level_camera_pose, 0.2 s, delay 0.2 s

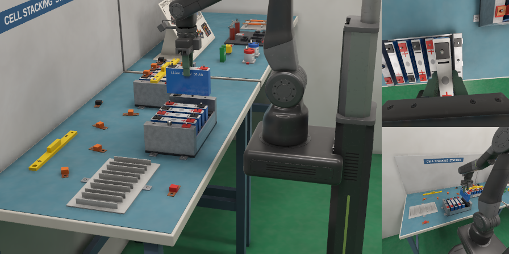R -28 639 1917, 0 100 0, 29 0 96, 27. Base. Camera 845, -1 40 92, 100 3 0
R493660729500600500529500596027 B500500500

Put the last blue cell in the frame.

R493673729500600500529500596000
